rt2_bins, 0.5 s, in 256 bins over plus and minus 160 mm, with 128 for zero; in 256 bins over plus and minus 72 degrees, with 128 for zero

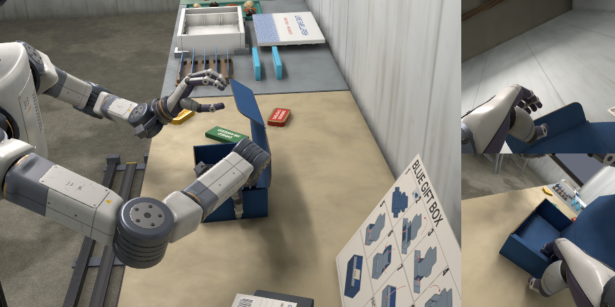R 564 -26 32, -1 2 -100, 0 100 2, 32, tips 15 24 124, 21 70 125, 4 70 125, -12 71 121, -27 73 109. L 549 99 275, 92 -37 -9, -10 1 -100, 34, tips 15 -23 124, 21 -71 125, 4 -72 125, -13 -72 122, -27 -74 109. Base. Camera 419 -1236 843, 10 87 -48, 99 -13 -4

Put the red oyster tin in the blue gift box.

0 124 120 185 127 124 121 170 128 128 128 128 128 128 128 128 128 128 128 128 128 128 128 128 128 128 128 128 128 165 128 128 128 128 128 128 128 128 128 128 128 128 128 128 128 128 128 128
